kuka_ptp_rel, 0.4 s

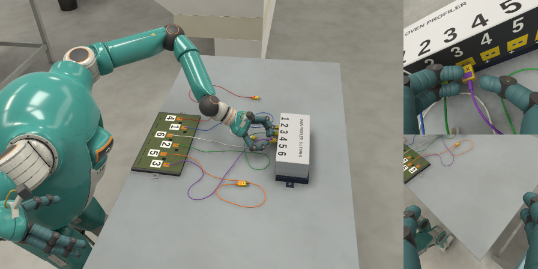R joints -42 47 106 133 -41 86 -113, 187 -404 268, 63 43 -64, 54 -84 -3, 126, tips 0 -75 146, 12 74 147, -12 74 147. L joints 107 56 -99 102 -159 50 -18, 683 107 43, 84 -16 -52, -40 -83 -39, 19, tips 0 19 130, 12 -15 129, -12 -19 131. Torso joints 420. Base. Camera 508 -937 923, -4 78 -63, 100 1 -5

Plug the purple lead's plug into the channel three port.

L: PTP_REL {A1 -0.29, A2 0.24, A3 -0.93, A4 1.32, A5 -2.98, A6 0.79, A7 -1.31}
L: GRIP(18.6)
L: SET_index({index_x 0.0, index_y -1.6, index_z 1.5})
